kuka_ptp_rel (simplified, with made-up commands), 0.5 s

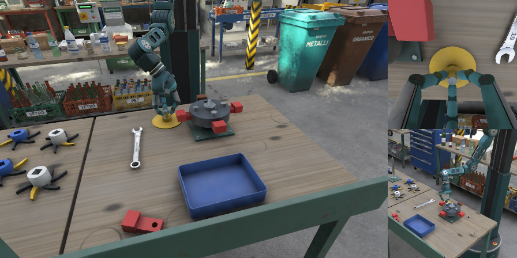R joints 8 18 68 40 -87 90, 481 12 50, -3 0 -100, -17 -99 1, 24, tips 0 -20 152, 17 10 151, -18 10 152. Torso joints 811. Base. Camera 1232 189 478, -82 -8 -57, -7 100 -3

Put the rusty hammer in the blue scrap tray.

GRIP(37.1)
SET_thumb({thumb_x 0.0, thumb_y -1.5, thumb_z -0.2})
SET_index({index_x 1.4, index_y 1.2, index_z 0.7})
SET_middle({middle_x 0.0, middle_y 0.2, middle_z 0.6})
